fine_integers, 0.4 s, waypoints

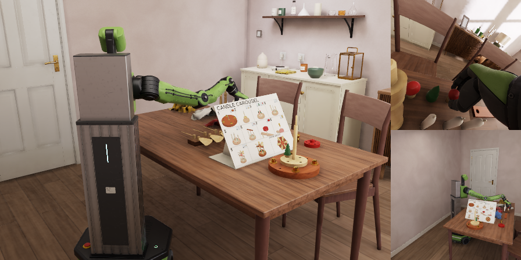R 586 -661 73, 8 -3 -100, 30 -95 5, 26, tips 15 25 124, 24 65 126, 6 66 125, -10 41 57. Base. Camera -1770 -509 672, 95 6 -30, 6 -100 -2
58601,-66138,7279,30602,4791,1193,2571,1507,2522,12419,2388,6541,12602,624,6644,12533,-986,4109,5740,0,0,0

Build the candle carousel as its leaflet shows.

58554,-66138,8558,30611,4810,1207,1096,1609,3424,12219,2296,5992,12488,624,6242,12333,-987,4244,5591,0,0,0
